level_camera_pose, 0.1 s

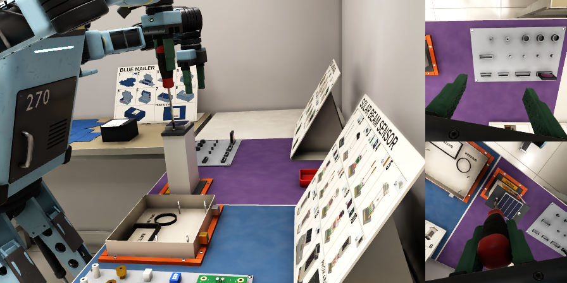R -118 82 989, 1 100 1, -59 0 81, 29. L -71 185 1287, 1 100 0, 43 -1 90, 76. Base. Camera 428, -2 28 96, 100 9 0
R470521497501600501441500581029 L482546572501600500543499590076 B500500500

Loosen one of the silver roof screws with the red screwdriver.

R470520497501600500474500597000
